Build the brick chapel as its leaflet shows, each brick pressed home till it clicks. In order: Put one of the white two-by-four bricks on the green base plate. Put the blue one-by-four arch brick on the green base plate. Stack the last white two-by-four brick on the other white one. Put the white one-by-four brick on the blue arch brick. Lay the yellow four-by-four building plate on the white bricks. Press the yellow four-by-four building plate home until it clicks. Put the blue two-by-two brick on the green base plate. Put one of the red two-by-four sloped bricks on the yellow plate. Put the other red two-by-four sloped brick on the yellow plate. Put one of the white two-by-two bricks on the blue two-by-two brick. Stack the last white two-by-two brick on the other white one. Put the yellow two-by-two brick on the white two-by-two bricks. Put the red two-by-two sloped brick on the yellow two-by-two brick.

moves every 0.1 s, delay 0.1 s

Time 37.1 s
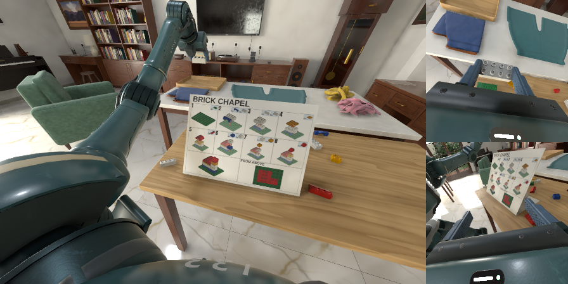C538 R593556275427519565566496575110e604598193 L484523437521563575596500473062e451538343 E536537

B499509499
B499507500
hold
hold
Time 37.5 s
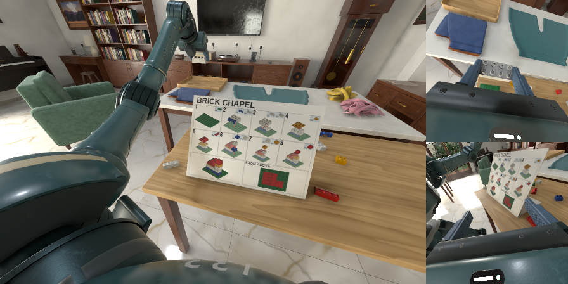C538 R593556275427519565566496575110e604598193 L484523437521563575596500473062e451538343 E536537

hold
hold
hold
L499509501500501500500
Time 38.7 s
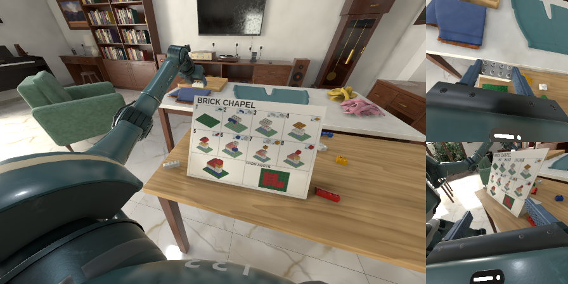C538 R593556275427519565566496575110e604598193 L480556443525563574595500467062e441558340 E536537

L494551513499497501500
L496551511499497500500
L498550507500497500500e505520495
L501547499
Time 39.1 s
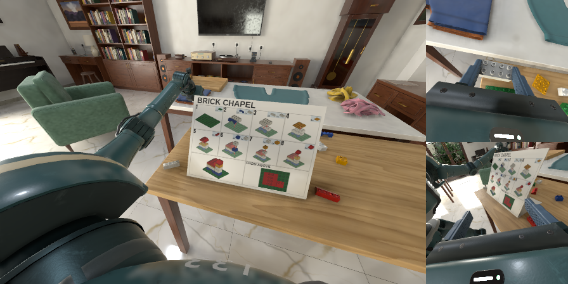C538 R593556275427519565566496575110e604598193 L478579448522564574596500472062e443566339 E536537

L505542489500499500500
L510530478
L513520470500500499500
L511513472
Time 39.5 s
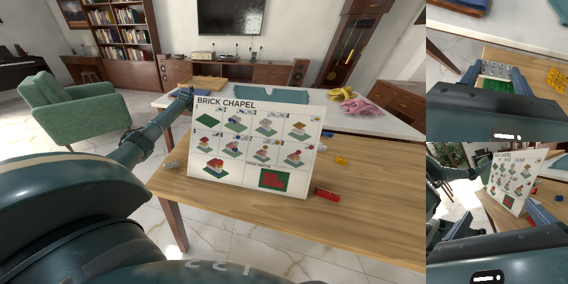C538 R593556275427519565566496575110e604598193 L481595442521563575596500473062e436575333 E536537

L508510480
L504506490500500500500
L502502497
hold
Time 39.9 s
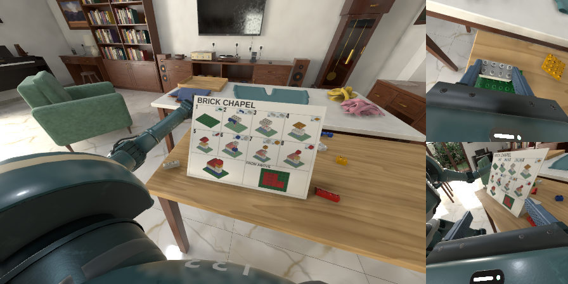C538 R593556275427519565566496575110e604598193 L484599435521563575596500473062e433578331 E536537

hold
L498502499
L495504498501499499500
L496506498
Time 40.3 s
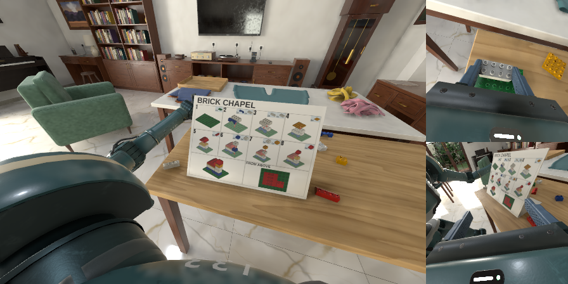C538 R593556275427519565566496575110e604598193 L484599434521562575596499474062e432579330 E536537

L498508499
hold
hold
L500500500
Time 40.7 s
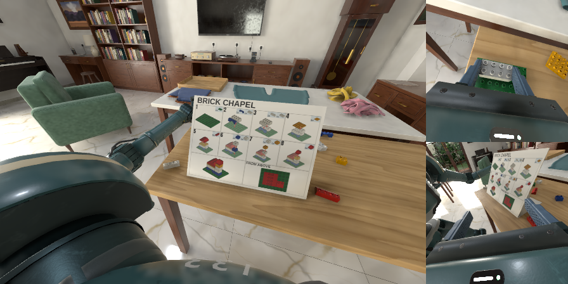C538 R593556275427519565566496575110e604598193 L483602434521562576597499474062e432580330 E536537

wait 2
L500501500
L500503500
L500504500
L500503500
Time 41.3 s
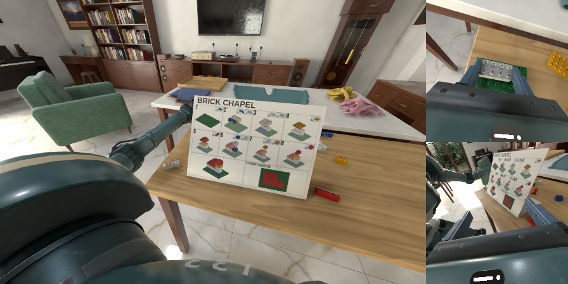C538 R593556275427519565566496575110e604598193 L483603434521562576597499474062e432580329 E536537

L500503500
L500504500
L500506500
L500510500499500501500
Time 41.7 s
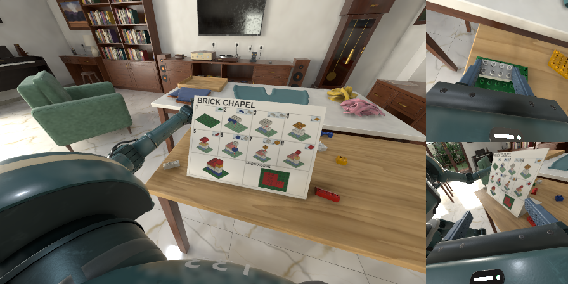C538 R593556275427519565566496575110e604598193 L483603434521561576597499474062e432580329 E536537

L500515500497500501500
L500520500496500501500
L500522500496500502500
L500524500495500502500
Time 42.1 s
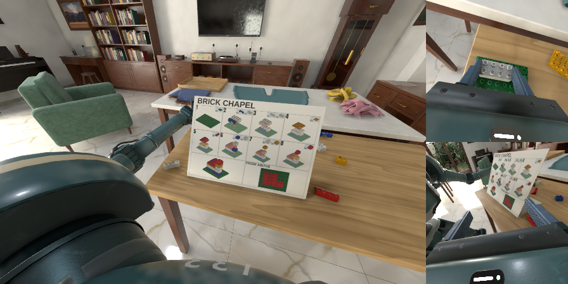C537 R593556275427519565566496575110e604599194 L483604435521562576597499474062e433581330 E536537

hold
hold
L500515499497500501500
L500509499498500501500
L500503499499500501500
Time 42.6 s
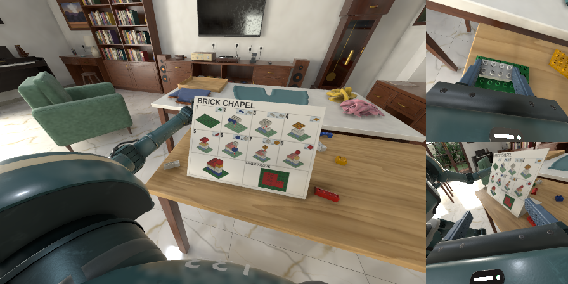C538 R593556275427519565566496575110e604599193 L483604435521562576597499474062e432580330 E536537

L500497499500500500500
L500496500
hold
hold
